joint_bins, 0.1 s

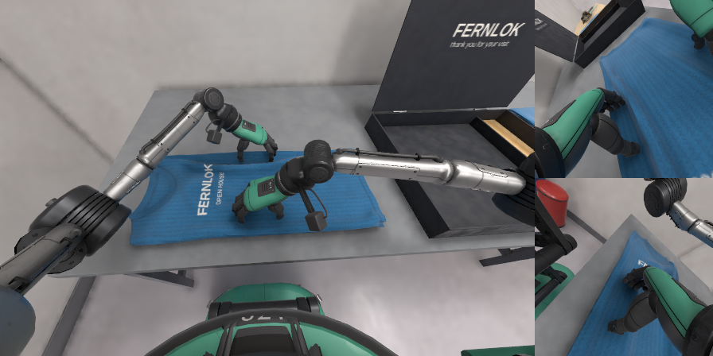R joints 75 48 -87 126 78 -51 -17, 330 2 28, 0 1 -100, -2 100 1, 81, tips 15 -1 124, 21 95 125, 4 95 125, -12 95 122, -27 95 107. L joints 57 20 -46 79 74 -80 -50, 532 11 27, -1 0 -100, -2 100 0, 81, tips 15 1 124, 21 -94 126, 4 -94 125, -13 -95 122, -28 -96 107. Torso joints 221. Base. Camera 145 -4 460, 58 -3 -81, -5 -100 1

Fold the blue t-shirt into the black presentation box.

128 128 128 128 128 128 128 214 128 128 128 128 128 128 128 128 128 128 128 128 128 128 128 128 128 128 128 128 128 128 214 128 128 128 128 128 128 128 128 128 128 128 128 128 128 128 128 128 128 128
